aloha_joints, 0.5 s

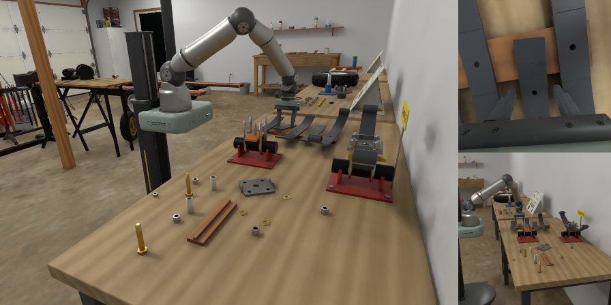R joints -3 54 38 98 -50 53 -10, 502 234 824, -1 -17 -99, -97 23 -3, 62. Torso joints 534. Base. Camera 825 -1080 1216, -40 84 -37, 91 42 -3
[-0.061, 0.940, 0.657, 1.718, -0.868, 0.931, -0.174, 0.56, 0.534, 0.000, 0.000, 0.000]

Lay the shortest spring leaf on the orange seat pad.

[-0.065, 0.943, 0.652, 1.720, -0.872, 0.925, -0.168, 0.20, 0.534, 0.000, 0.000, 0.000]
